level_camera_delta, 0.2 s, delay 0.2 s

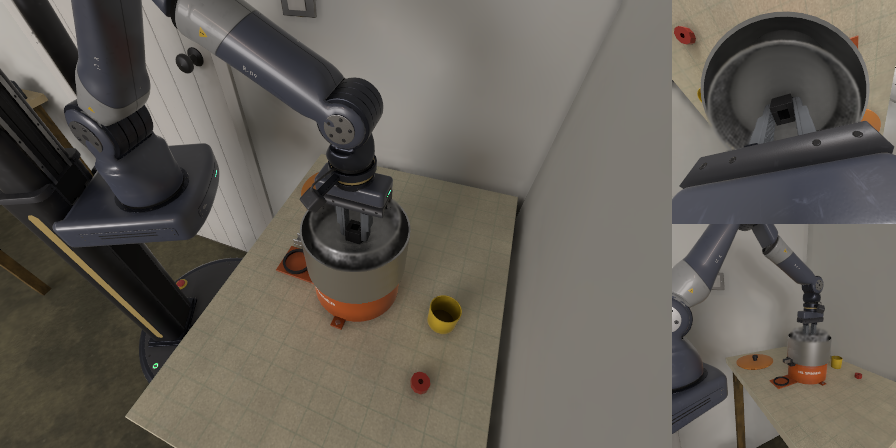R 6 447 386, 1 100 0, -91 1 42, 28. Camera 621, -5 74 67, 100 6 0

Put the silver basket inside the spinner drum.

R499525500500500500472
